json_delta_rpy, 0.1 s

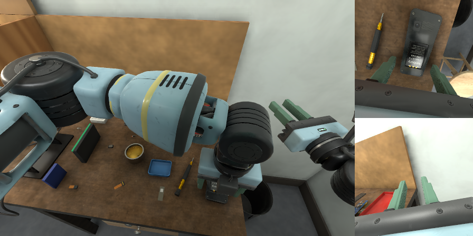R 580 -218 146, 94 34 0, 34 -94 0, 32. L 394 -67 26, 0 0 -100, -10 -100 0, 74. Base. Head 8 45. Camera 236 11 412, 70 10 -71, 14 -99 0

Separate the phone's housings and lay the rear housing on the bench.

{}
